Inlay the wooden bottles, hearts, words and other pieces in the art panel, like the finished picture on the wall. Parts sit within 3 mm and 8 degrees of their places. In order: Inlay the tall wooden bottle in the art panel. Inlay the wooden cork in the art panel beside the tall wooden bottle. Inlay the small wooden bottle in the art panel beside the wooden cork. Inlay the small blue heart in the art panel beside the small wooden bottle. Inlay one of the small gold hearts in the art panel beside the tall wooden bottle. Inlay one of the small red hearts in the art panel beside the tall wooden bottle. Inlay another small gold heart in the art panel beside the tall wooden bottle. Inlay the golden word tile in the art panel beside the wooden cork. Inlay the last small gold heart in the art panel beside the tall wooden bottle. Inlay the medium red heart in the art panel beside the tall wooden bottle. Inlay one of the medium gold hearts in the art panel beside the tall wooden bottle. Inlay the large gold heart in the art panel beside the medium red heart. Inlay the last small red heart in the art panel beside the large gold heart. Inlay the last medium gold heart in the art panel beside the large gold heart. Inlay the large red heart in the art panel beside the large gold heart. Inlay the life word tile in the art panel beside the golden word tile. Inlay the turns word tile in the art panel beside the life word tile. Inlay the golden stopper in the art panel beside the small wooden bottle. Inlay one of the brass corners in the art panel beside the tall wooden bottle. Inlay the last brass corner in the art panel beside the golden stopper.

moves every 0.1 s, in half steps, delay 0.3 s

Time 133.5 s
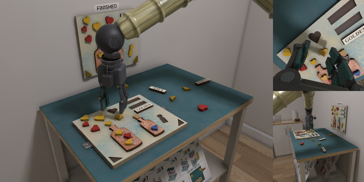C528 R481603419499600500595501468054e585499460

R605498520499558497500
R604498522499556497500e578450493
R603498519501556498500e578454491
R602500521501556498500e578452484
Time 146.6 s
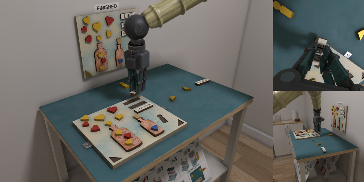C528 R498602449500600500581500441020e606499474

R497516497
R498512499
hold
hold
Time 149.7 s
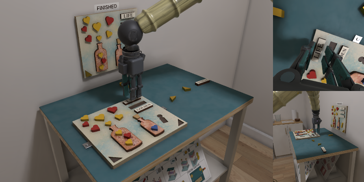C528 R494605445500600500567500426036e601497470

R588498548500460500500e593514546
R586500546501460498500e591518543
R586500548501460498500e593520539
R586500548501460498500e594522535
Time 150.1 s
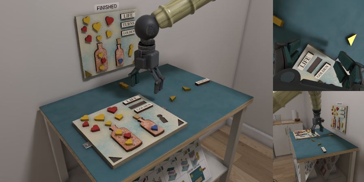C528 R510603453499600500586500449098e618499480

R588500546501460498500e597524532
R586500548501460498500e598528528
R586500548501460498500
R586500548499460497500
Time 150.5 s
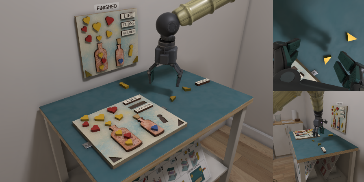C528 R529603464499600500597501477098e639503489

R586500548501460498500e600538516
R584500547501460498500e603540513
R586502548501460498500e600544508
R579506543501460498500e591544505
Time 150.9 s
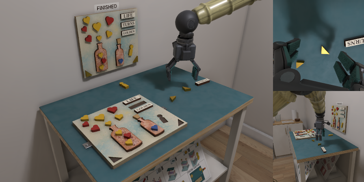C528 R548603474500600500600500509098e662510494

R565510535501460498500e573540502
R543516524501468498500
R521522513501482498500
R507522504501492498500
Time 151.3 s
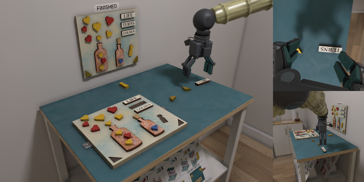C528 R567604484499600500592501539098e684520496

R502516501
R500508500
hold
hold
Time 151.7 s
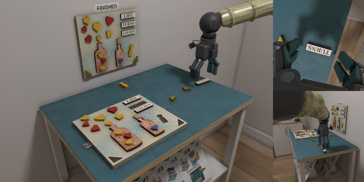C528 R573608488500600500584500554098e691525496

hold
hold
R499500497
hold
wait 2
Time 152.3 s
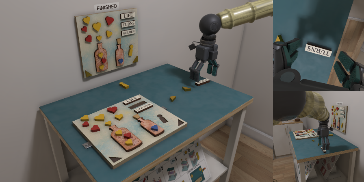C528 R573610488500600500584500554098e690525496

R500510500500500500494
R501520498
R501522498
R500516500
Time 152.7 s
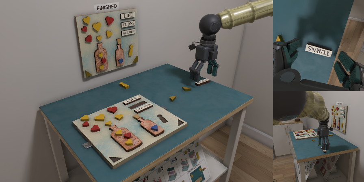C528 R573610488500600500584500554098e690525496

R500510500
R498504499500500500477
hold
hold
